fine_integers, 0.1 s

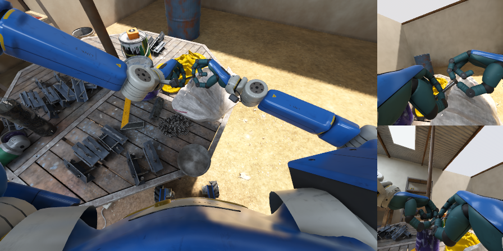R 542 -48 303, 21 88 -43, 74 15 65, 2, tips 18 34 106, 18 58 108, 7 43 69. L 554 -21 278, 23 -58 -78, -95 5 -32, 0, tips 18 -38 106, 19 -53 109, 7 -45 62. Camera 121 -6 636, 53 -4 -85, -7 -100 0
54202,-4774,30336,-11641,-21498,-14883,178,1754,3371,10597,1837,5756,10780,667,4341,6870,55449,-2138,27828,18079,-21164,9201,0,1767,-3755,10638,1913,-5323,10886,670,-4464,6233

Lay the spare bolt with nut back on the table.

54378,-4991,30199,-15729,-16628,-12550,0,1760,3497,10518,1844,5553,10678,661,4343,6909,55454,-2152,27824,18074,-21168,9193,0,1952,-4646,10228,2102,-4415,10274,667,-4466,6223
